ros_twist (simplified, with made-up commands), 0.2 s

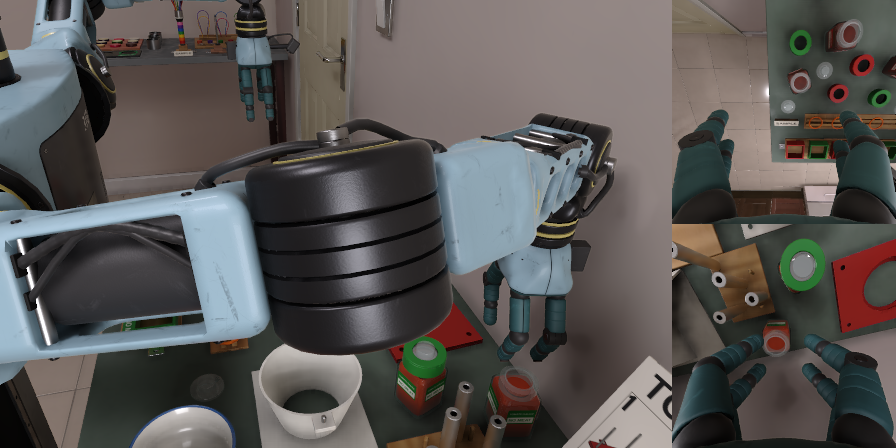R 573 -172 145, -1 0 -100, 24 97 0, 41, tips 19 -29 131, 19 29 131, -19 29 131, -19 -29 131. L 354 461 237, 0 0 -100, 0 -100 0, 112, tips 19 66 131, 19 -66 131, -19 -66 131, -19 66 131. Base. Camera 259 -534 538, 22 83 -51, 97 -25 2

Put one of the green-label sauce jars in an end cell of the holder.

right_twist: {linear: {x: 0.022, y: -0.031, z: -0.055}, angular: {x: 0.00, y: 0.01, z: -0.03}}
right_gripper: {position: 0.042}
right_thumb: {thumb_x: 0.000, thumb_y: 0.000, thumb_z: 0.000}
right_index: {index_x: 0.000, index_y: 0.000, index_z: 0.000}
right_middle: {middle_x: 0.000, middle_y: 0.000, middle_z: 0.000}
right_ring: {ring_x: 0.000, ring_y: 0.000, ring_z: 0.000}
left_twist: {linear: {x: 0.000, y: 0.000, z: 0.000}, angular: {x: 0.00, y: 0.00, z: 0.00}}
left_gripper: {position: 0.112}
left_thumb: {thumb_x: 0.000, thumb_y: 0.000, thumb_z: 0.000}
left_index: {index_x: 0.000, index_y: 0.000, index_z: 0.000}
left_middle: {middle_x: 0.000, middle_y: 0.000, middle_z: 0.000}
left_ring: {ring_x: 0.000, ring_y: 0.000, ring_z: 0.000}
cmd_vel: {linear: {x: 0.000, y: 0.000}, angular: {z: 0.00}}
